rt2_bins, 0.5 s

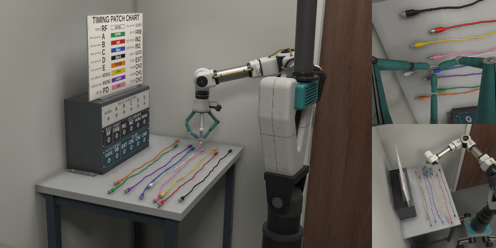R 559 -477 35, 0 0 -100, 49 87 0, 23, tips 0 -18 167, 15 9 167, -16 9 167. Base. Camera -414 1269 656, 50 -83 -26, -85 -52 2

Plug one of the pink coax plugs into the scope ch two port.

0 122 122 132 127 127 22 222 128 128 128 128 128 128 128 128 128 128 128 128
